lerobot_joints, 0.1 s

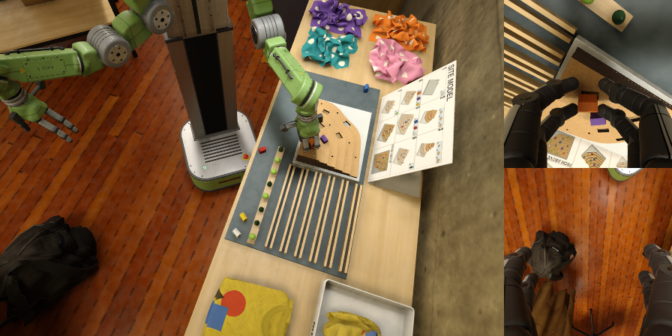R joints 62 -21 89 49 109 160 -10, 268 -549 222, 0 0 -100, 54 84 0, 126, tips 18 -74 147, 18 74 147, -18 74 147, -18 -74 147. L joints 3 -27 79 52 31 -120 31, 493 257 120, 11 17 -98, -99 10 -9, 22, tips 18 19 146, 18 -19 147, -18 -19 146, -18 19 146. Torso joints 787. Base. Camera 943 -100 1028, -41 14 -90, 29 96 1
{"right_j1.pos": 62.0, "right_j2.pos": -20.8, "right_j3.pos": 89.2, "right_j4.pos": 48.8, "right_j5.pos": 108.9, "right_j6.pos": 160.4, "right_j7.pos": -10.5, "right_grip.pos": 100, "right_thumb_x.pos": 18.4, "right_thumb_y.pos": -73.8, "right_thumb_z.pos": 146.7, "right_index_x.pos": 18.4, "right_index_y.pos": 73.6, "right_index_z.pos": 146.7, "right_middle_x.pos": -18.4, "right_middle_y.pos": 73.6, "right_middle_z.pos": 146.7, "right_ring_x.pos": -18.4, "right_ring_y.pos": -73.6, "right_ring_z.pos": 146.7, "left_j1.pos": 2.6, "left_j2.pos": -26.5, "left_j3.pos": 78.9, "left_j4.pos": 51.6, "left_j5.pos": 31.3, "left_j6.pos": -120.0, "left_j7.pos": 31.4, "left_grip.pos": 17, "left_thumb_x.pos": 18.2, "left_thumb_y.pos": 19.2, "left_thumb_z.pos": 146.4, "left_index_x.pos": 18.4, "left_index_y.pos": -18.7, "left_index_z.pos": 146.5, "left_middle_x.pos": -18.4, "left_middle_y.pos": -19.3, "left_middle_z.pos": 146.3, "left_ring_x.pos": -18.4, "left_ring_y.pos": 19.5, "left_ring_z.pos": 146.2, "t1.pos": 786.5, "forward.pos": 0.0, "left.pos": 0.0, "turn_left.pos": 0.0}

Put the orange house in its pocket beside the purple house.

{"right_j1.pos": 62.0, "right_j2.pos": -20.9, "right_j3.pos": 89.2, "right_j4.pos": 48.8, "right_j5.pos": 108.9, "right_j6.pos": 160.4, "right_j7.pos": -10.5, "right_grip.pos": 100, "right_thumb_x.pos": 18.4, "right_thumb_y.pos": -73.8, "right_thumb_z.pos": 146.7, "right_index_x.pos": 18.4, "right_index_y.pos": 73.6, "right_index_z.pos": 146.7, "right_middle_x.pos": -18.4, "right_middle_y.pos": 73.6, "right_middle_z.pos": 146.7, "right_ring_x.pos": -18.4, "right_ring_y.pos": -73.6, "right_ring_z.pos": 146.7, "left_j1.pos": 2.1, "left_j2.pos": -26.9, "left_j3.pos": 78.1, "left_j4.pos": 52.3, "left_j5.pos": 29.5, "left_j6.pos": -118.8, "left_j7.pos": 31.2, "left_grip.pos": 17, "left_thumb_x.pos": 18.2, "left_thumb_y.pos": 18.7, "left_thumb_z.pos": 146.7, "left_index_x.pos": 18.4, "left_index_y.pos": -18.7, "left_index_z.pos": 146.7, "left_middle_x.pos": -18.4, "left_middle_y.pos": -15.6, "left_middle_z.pos": 145.0, "left_ring_x.pos": -18.4, "left_ring_y.pos": 15.6, "left_ring_z.pos": 144.9, "t1.pos": 786.6, "forward.pos": 0.0, "left.pos": 0.0, "turn_left.pos": 0.0}
